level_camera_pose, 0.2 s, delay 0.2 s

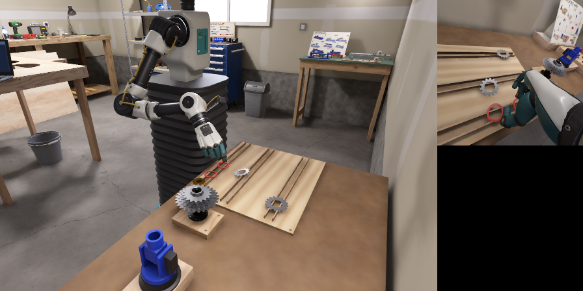R 11 450 805, 31 95 7, 31 -3 -95, 30, tips 16 16 107, 16 78 108, 6 44 74, -10 40 66, -21 39 59. Base. Camera 1300, 0 44 90, 100 0 0
R503613451531595507531497405030t500500500i500500500m500500500r500500500l500500500 B500500500

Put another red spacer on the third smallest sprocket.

R503619460543590507516500401030
